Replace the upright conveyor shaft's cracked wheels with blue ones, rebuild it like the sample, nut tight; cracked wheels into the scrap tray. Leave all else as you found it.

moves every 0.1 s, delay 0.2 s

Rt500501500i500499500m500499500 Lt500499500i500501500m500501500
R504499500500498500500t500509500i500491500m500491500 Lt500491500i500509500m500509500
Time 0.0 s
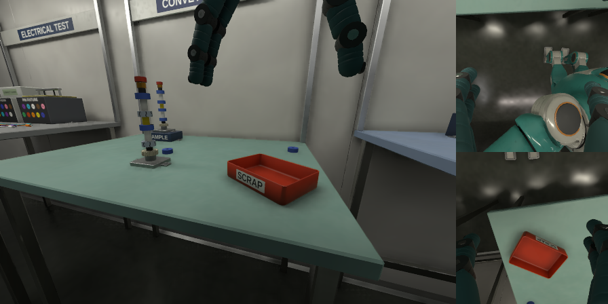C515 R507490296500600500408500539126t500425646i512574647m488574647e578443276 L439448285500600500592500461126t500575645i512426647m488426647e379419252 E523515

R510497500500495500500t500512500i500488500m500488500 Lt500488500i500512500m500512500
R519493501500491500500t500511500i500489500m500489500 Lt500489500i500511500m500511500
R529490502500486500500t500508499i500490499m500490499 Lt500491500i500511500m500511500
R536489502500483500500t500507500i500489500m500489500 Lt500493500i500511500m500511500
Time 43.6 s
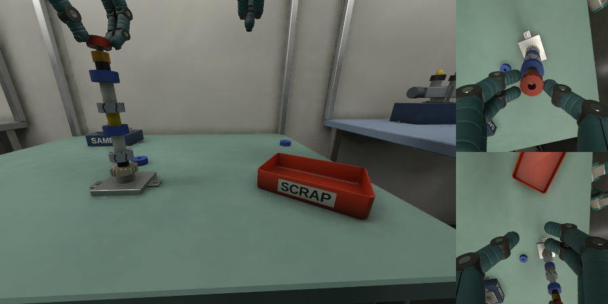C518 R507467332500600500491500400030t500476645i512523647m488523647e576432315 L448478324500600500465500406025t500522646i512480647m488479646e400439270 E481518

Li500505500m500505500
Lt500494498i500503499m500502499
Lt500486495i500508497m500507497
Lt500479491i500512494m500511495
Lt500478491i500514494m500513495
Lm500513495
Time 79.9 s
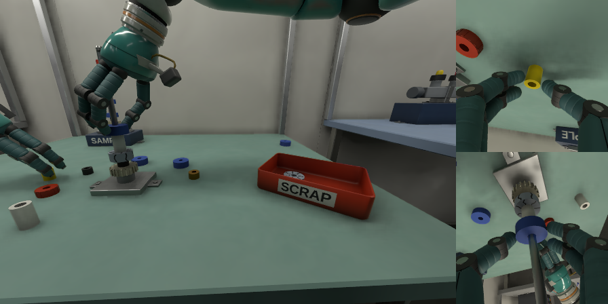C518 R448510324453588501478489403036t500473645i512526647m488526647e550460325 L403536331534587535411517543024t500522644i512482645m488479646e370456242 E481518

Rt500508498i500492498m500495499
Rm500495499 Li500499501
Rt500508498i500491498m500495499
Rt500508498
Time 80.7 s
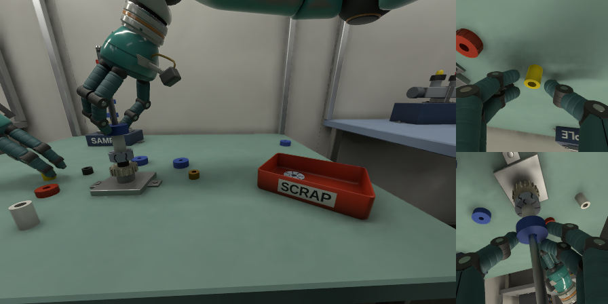C518 R448510324453588501477489403028t500476645i512524647m488518645e550460325 L403536331534587535411517543029t500524645i512477647m488478647e370456242 E481518

Rt500506498i500492498m500501500 L500489500
Rt500505499 L500485500
Ri500493498m500502501 L501483500
R500494500 L503482498499498500500
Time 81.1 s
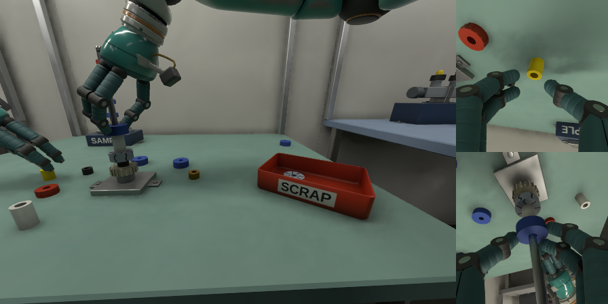C518 R448510324453588501477489403028t500476645i512524647m488518645e550460325 L403532331534587535411517543029t500524645i512477647m488478647e370454241 E481518

R500486500 L505482497500497500500
R500473500 L509483494500497500500
R500464499t500505499 L513484491500497500500
R500457499t500504499i500494499e497475496 L516485490499496500500
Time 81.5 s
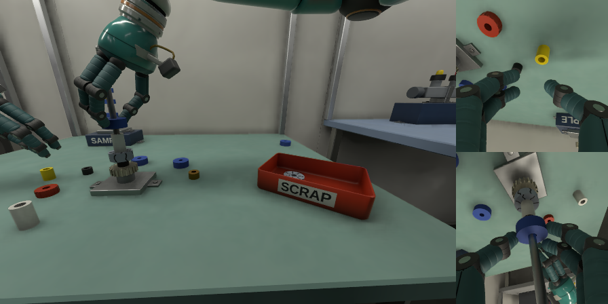C518 R448506324453588501477489403029t500475645i512524647m488519646e550459325 L404524330533587537410517540029t500524645i512477647m488478647e370450239 E481518

R500455500m500501500 L517487489499496500500
R500453500i500495499 L518489489500497500500
R500456499t500504499 L518492488500497499500
R500458499t500503499i500495499m500501500 L518491489500496499500
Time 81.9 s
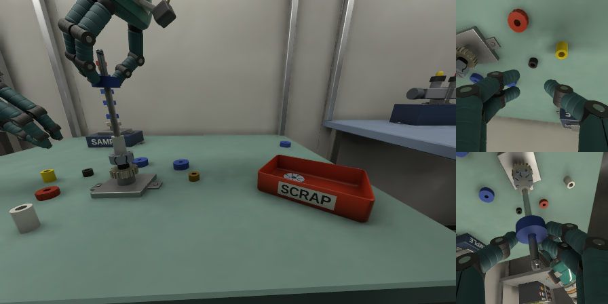C518 R448488324453588501477489403030t500475646i512524647m488520646e550450323 L411519326530588538408517535029t500524645i512477647m488478647e370446235 E481518

R501465499 L519491488500496500500
R507478497t500504499 L520492488500497500500
R515492494t500505499i500494499m500499500 L521494488499497500500
R523510491t500507498i500493498m500498499e525501501 L521495489499496500500
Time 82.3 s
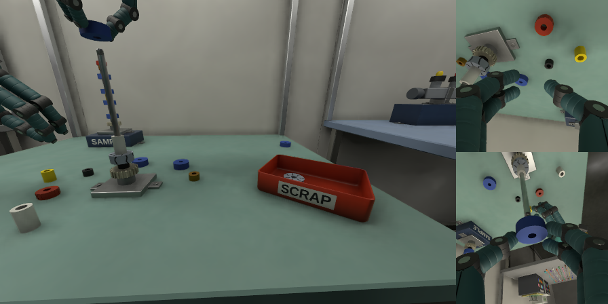C518 R448472324453588501477489403031t500475646i512524647m488521646e548443322 L419515321528587540406517530029t500524645i512477647m488478647e370443233 E481518

R528526489i500492498 L521495489500496500500
R530537488t500506499i500493498m500499500 L520495489500497500500
R528541488t500504499 L520494489500497500500e504491502
R526545489 L521497490499497499500e505490504
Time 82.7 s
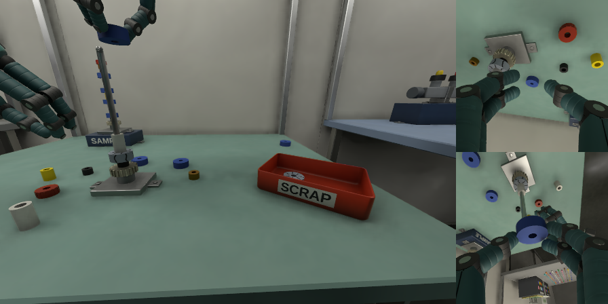C518 R459477319453588502477490403029t500476645i512525647m488519645e557443322 L428512316526587542404517524029t500524645i512477647m488478647e371440232 E481518

R524545490t500503499i500494498m500501500 L520497491499497499500e505493506
R522547490 L518498492500497500500
R519547491t500502499i500495499m500502500 L517498494500497500500
R517549493t500504499i500494499m500501500e516520498 L519501496500497500500
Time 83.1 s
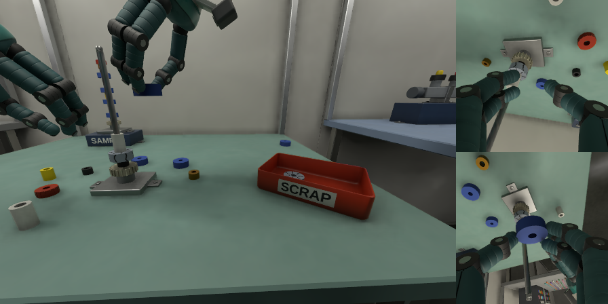C518 R470496314453588502477489403030t500475646i512524647m488520646e570451322 L436510312524587542403517519029t500524645i512477647m488478647e373436234 E481518

R515549495t500507498i500492498m500498500e514520498 L521503501500497500500
R511549496t500509498i500491498m500496500e509523499 L516507511
R508548497t500509497i500490497m500496499e504525499 L509511521499499500500
R504542498t500508498i500491498m500498499 L505513526
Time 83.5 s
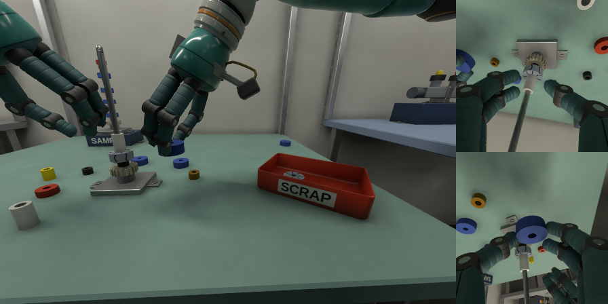C518 R477518311453588501477489403030t500475645i512524647m488520646e578460322 L445510312522587544403517515029t500524645i512477647m488478647e375434239 E481518

R502534499t500505499i500493498m500501500 L505513526
R500524500t500503500m500503501 L504510520
R500514500i500494499 L503506513
R500506500t500503499i500495499m500503501 L501503506
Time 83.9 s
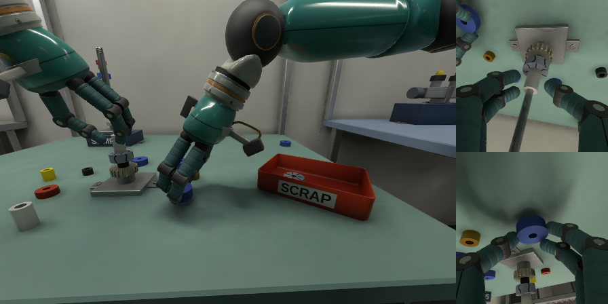C518 R479535310453588501477489403028t500476645i512525647m488517645e579471321 L447516322522588543403518514029t500524645i512477647m488478647e380437250 E481518

Rt500502499 L500501502
R500503500500500499500
Ri500496499m500502500
R501502500t500502500i500497500m500501500 Lt500496500i500504500m500504500
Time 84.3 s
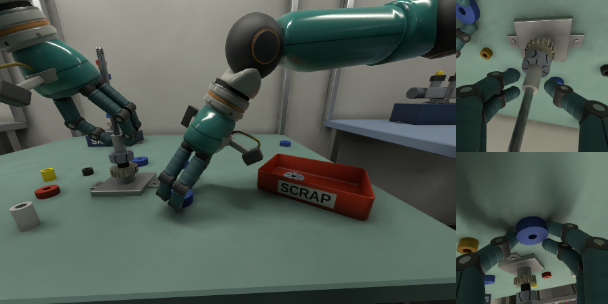C518 R478537311453588501477489403030t500475646i512524647m488520646e579473321 L448517325522587543403518514029t500524645i512477647m488478647e382438253 E481518

R501501500t500501500i500499500m500499500 Li500505500m500505500
R501499500t500499500i500501500m500499500 L500499500t500496500i500505500
Rt500498500i500502500m500502500 Lt500496500i500505500m500505500
Rt500496500i500503500m500504500 Lt500496500i500505500m500505500
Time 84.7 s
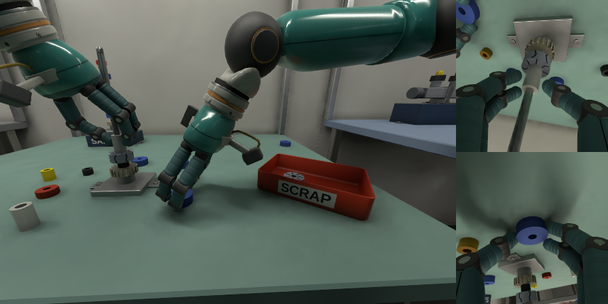C518 R479537311453588501477489403031t500475646i512525647m488521646e579473321 L448517325522587543403518514023t500521645i512481647m488481647e382438252 E481518

Rt500495500i500504500m500505500 Lt500496500
R499498500t500494500i500506500m500509500 Lt500497499i500503499m500502499
R499497500m500508500 Lt500494498i500505498m500504498
R500497500t500497500 Lt500492497i500507497m500506498
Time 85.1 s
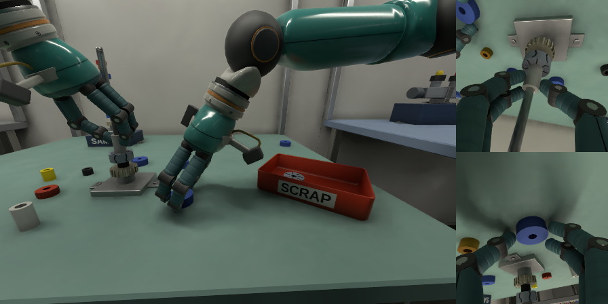C518 R479537311453588501477489403039t500471646i512528647m488525646e579473321 L448517324522587543403518514014t500516645i512485647m488486647e382438252 E481518

R500496500
R500496500 Li500507498
R500495500 L501494499
R500495500 L501486499i500508498
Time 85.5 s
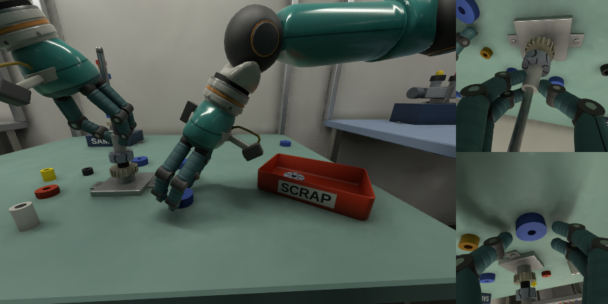C518 R479535311453588501477490403048t500467646i512532647m488532646e579472321 L448517325522587543403518514009t500514645i512486646m488490645e382438252 E481518

R500494500 L500473499t500496499i500505499m500499501
R500494500 L500462499e501483489
R500494500 L501455499i500505498m500499500e502479487
R501493499 L501453499i500506498m500501499
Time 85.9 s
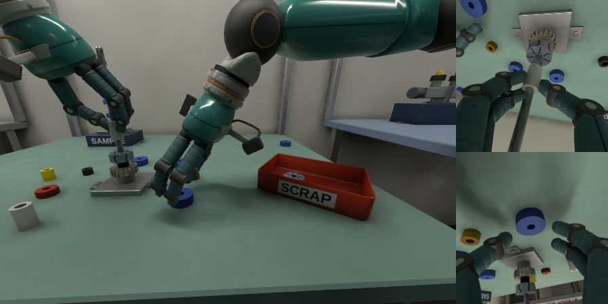C518 R479533311453588501477490403048t500467646i512532647m488532646e579471321 L448509324522587543403518514010t500515645i512486647m488490646e382436250 E481518

R500492500 L501452499501500500500i500505499
R500492500 L501452499t500497499i500503499m500499500
R500491500 L500453498t500496499
R499490500 L501455498m500500501
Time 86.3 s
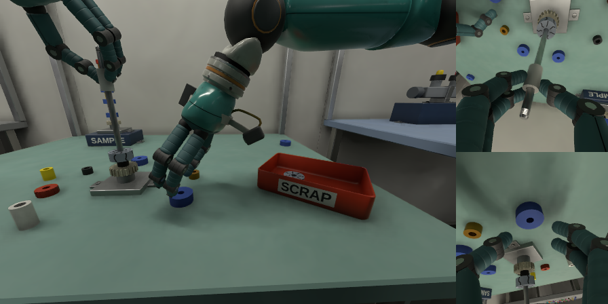C518 R479529311453588501477490403048t500467646i512532647m488532646e579469321 L448488325522587544403517514010t500516645i512486647m488490645e382428245 E481518

R499491500 L501463497500501500500t500495498i500504499m500501500e505487494
R498491501 L501474495500503500500t500496499i500504499m500501500
R498490502 L501494488500505500500t500498499i500503499
R497491502 L501514480500507500500
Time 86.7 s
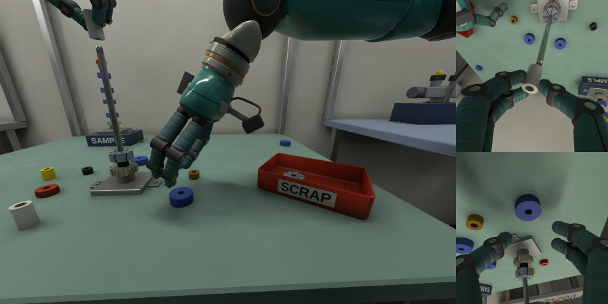C518 R478526311453588501477490403048t500467646i512532647m488532646e579467322 L448470324522587544403517515011t500515645i512486647m488489646e384422242 E481518

R497491503 L502530474500510500500m500499500
R496491503e498492501 L503540471500512500500t500499499i500503499
R496492503 L503546471500512500500t500499500
R495492504 L503548472500513500500t500498499e488516491
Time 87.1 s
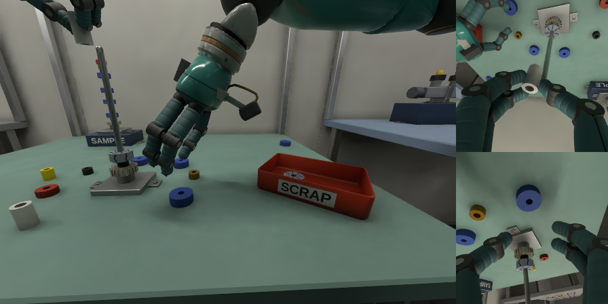C518 R477521312453588501477490403048t500467646i512532647m488532646e578465322 L449478314528587541405517527011t500515645i512486647m488489646e380425238 E481518

R495492504 L503547474500513500500t500496498i500505498m500502499
R494493505 L502548476499513500500t500495498
R494494505 L502550477499513500500i500506498
R492494506 L502549479500513500500t500494499i500507498m500503500
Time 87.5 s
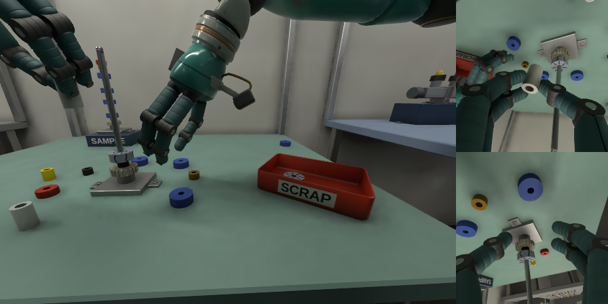C518 R475518314454589501477490403048t500467646i512532647m488532646e577462322 L451499302535587535413517545011t500515645i512486647m488489646e374432233 E481518

R482493512 L501549481500512501500t500494498m500503499e496516505
R472493517 L501549484500512501500
R469499516 L501542491500509500500m500501500
R470506512 L500534496500505500500t500497499i500506498m500499501
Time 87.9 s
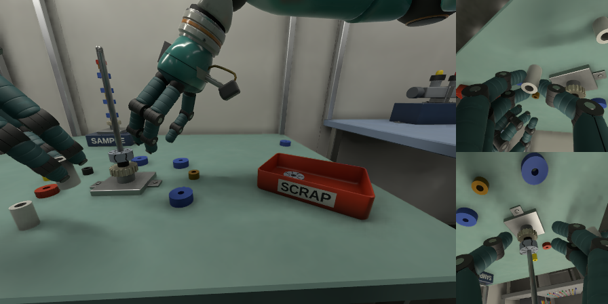C518 R469515318454589501477489403048t500467646i512532647m488532646e572461323 L451520293540587527423517561009t500514645i512486647m488491645e371441235 E481518

R473512507 L500525499500502500500t500498500i500505499m500498501
R475513505 L500516500t500499500
R478512504 L500507500i500504498
R481510503 L499502500i500504498m500499500
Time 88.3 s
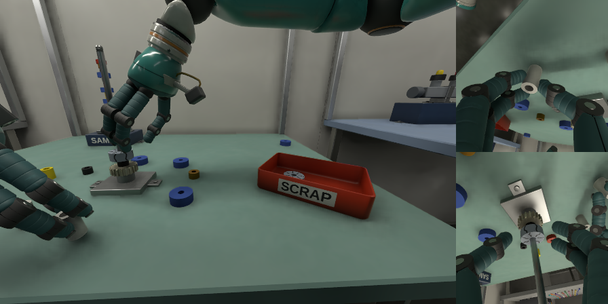C518 R456518322454589501477489403048t500467646i512532647m488532646e559464325 L452533291543587524428517567010t500515645i512485647m488490646e371448239 E481518

R485507502 Lt500499499
R490505502 Li500503499m500499500
hold
R499501500 Lt500497500i500504499
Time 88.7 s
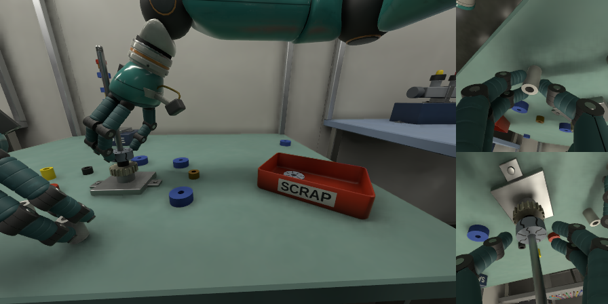C518 R448522324454589501477490403048t500467646i512532647m488532646e551467326 L452535291543587524427517567011t500515645i512486647m488489646e371449239 E481518

Lt500494498i500506498m500503499
R500500500 Lt500492497i500508497m500505498
Rt500504500i500495499m500496500 Lt500495498i500506498m500503499
Rt500505500i500494499m500495500 Lt500497499m500501500
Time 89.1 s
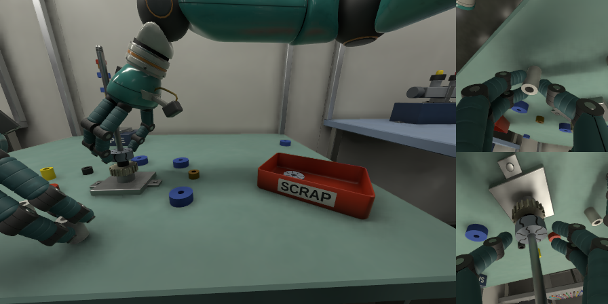C518 R448522324454589502477490403048t500467646i512532647m488532646e550468326 L452535291543587524427517567010t500514645i512486647m488489646e371449239 E481518

Rt500505500 Lt500498500i500505499m500498501
Rt500505500i500495500m500496500 Lt500499500
Rt500505500i500496500m500496500 Li500504499m500498501
Rt500501500i500499500m500499500
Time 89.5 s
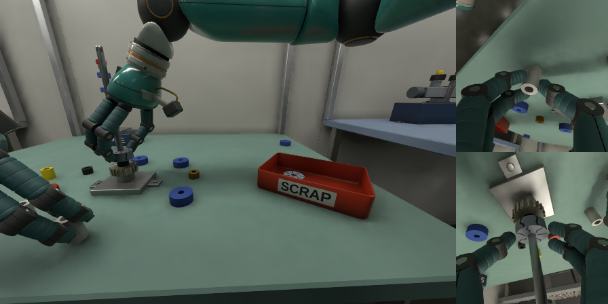C518 R448522324453589502477490403039t500471646i512527646m488527646e550468326 L452535291543587524427517567010t500515645i512485647m488490645e371449239 E481518

Rt500503499i500498500m500498500 Lt500499500
Rt500506498i500496499m500496499 Li500503499m500499500
Rt500509497i500494498m500495498
Ri500494498m500496499 Lm500499500
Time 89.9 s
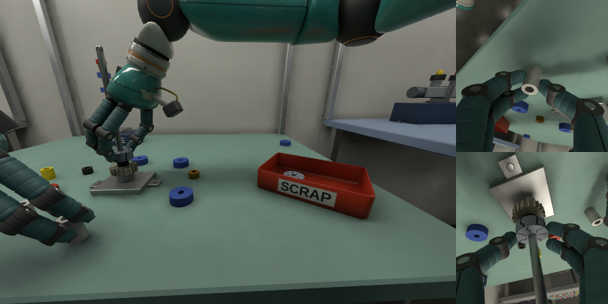C518 R448522324453589502477490403034t500474645i512526647m488525646e550468326 L452534291543587524427517567011t500515646i512486647m488489646e371449239 E481518

R500499499t500508498i500492498m500496499
R500495499e501494500
R500487499e501490500
R500475499m500499500e501487500
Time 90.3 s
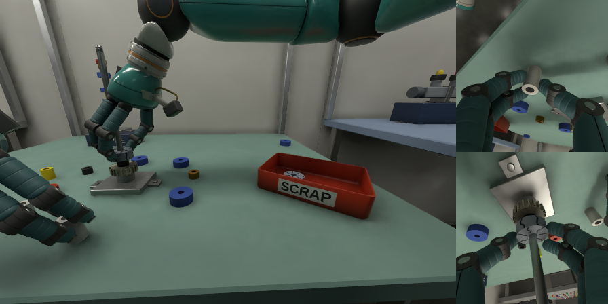C518 R448522324454589502477490403029t500476645i512525646m488520645e550467325 L452534291543587524427517567011t500516646i512486647m488488646e371449239 E481518

R500464499e501481499
R500457499e499476498
R500453499t500508498e500477498
R500454499e498477497
